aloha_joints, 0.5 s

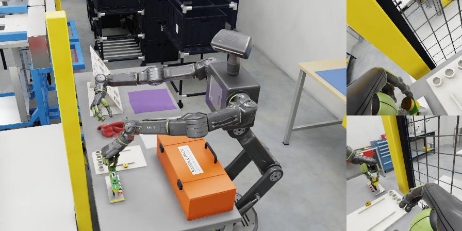R joints 76 17 -42 18 107 -84 -31, 637 -137 142, -39 64 -66, 79 60 12, 40, tips 15 19 125, 24 74 125, 7 74 125, -10 40 66, -22 39 59. L joints 103 29 -119 75 75 -47 59, 656 183 97, -1 -1 -100, -100 -3 1, 4, tips 4 -32 124, 26 -59 126, 7 -45 69, -10 -42 62, -21 -41 56. Torso joints 418. Base. Camera 758 1541 1257, -23 -80 -55, -97 25 3
[1.798, 0.513, -2.082, 1.302, 1.316, -0.817, 1.025, 0.05, 0.004, -0.032, 0.124, 0.026, -0.059, 0.126, 0.007, -0.045, 0.069, -0.010, -0.042, 0.062, -0.021, -0.041, 0.056, 1.329, 0.289, -0.732, 0.320, 1.866, -1.463, -0.544, 0.41, 0.015, 0.019, 0.125, 0.024, 0.074, 0.125, 0.007, 0.074, 0.125, -0.010, 0.040, 0.066, -0.022, 0.039, 0.059, 0.418, 0.000, 0.000, 0.000]

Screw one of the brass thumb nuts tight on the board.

[1.798, 0.513, -2.082, 1.302, 1.316, -0.817, 1.024, 0.10, 0.002, -0.028, 0.124, 0.028, -0.063, 0.126, 0.007, -0.045, 0.069, -0.010, -0.042, 0.062, -0.021, -0.041, 0.055, 1.328, 0.289, -0.732, 0.321, 1.866, -1.463, -0.543, 0.42, 0.015, 0.019, 0.125, 0.024, 0.074, 0.125, 0.007, 0.074, 0.126, -0.010, 0.040, 0.065, -0.021, 0.039, 0.059, 0.418, 0.000, 0.000, 0.000]
